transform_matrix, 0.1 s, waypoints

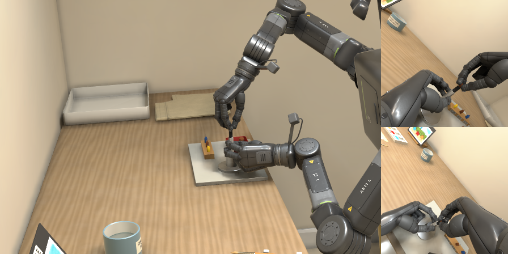R 465 -123 142, 0 0 -100, 90 44 0, 0, tips 16 40 124, 24 55 125, 6 54 125, -10 42 56, -22 42 51. L 466 -115 83, 55 -83 -9, -83 -55 0, 6, tips 16 -35 124, 25 -56 126, 7 -57 125, -10 -43 56, -22 -42 51. Base. Camera 558 1551 741, 1 -94 -34, -100 1 -6
right matrix: -0.438 0.899 -0.001 0.465 0.899 0.438 0.000 -0.123 0.000 -0.001 -1.000 0.142; gripper: 0.000; thumb: 0.016 0.040 0.124; index: 0.024 0.055 0.125; middle: 0.006 0.054 0.125; ring: -0.010 0.042 0.056; little: -0.022 0.042 0.051
left matrix: 0.048 -0.834 0.550 0.466 -0.077 -0.552 -0.830 -0.115 0.996 -0.003 -0.091 0.083; gripper: 0.006; thumb: 0.016 -0.035 0.124; index: 0.025 -0.056 0.126; middle: 0.007 -0.057 0.125; ring: -0.010 -0.043 0.056; little: -0.022 -0.042 0.051
base: 0.000 0.000 0.000

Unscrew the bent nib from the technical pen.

right matrix: -0.694 0.720 -0.002 0.466 0.720 0.694 0.001 -0.123 0.002 -0.001 -1.000 0.141; thumb: 0.016 0.049 0.121; index: 0.023 0.050 0.123; middle: 0.006 0.051 0.124; little: -0.021 0.041 0.052
left matrix: 0.052 -0.833 0.551 0.466 -0.077 -0.553 -0.830 -0.115 0.996 0.001 -0.093 0.082; gripper: 0.000; thumb: 0.019 -0.057 0.116; index: 0.022 -0.044 0.121; middle: 0.006 -0.049 0.122; ring: -0.011 -0.042 0.056; little: -0.021 -0.040 0.052
base: 0.000 0.000 -0.001
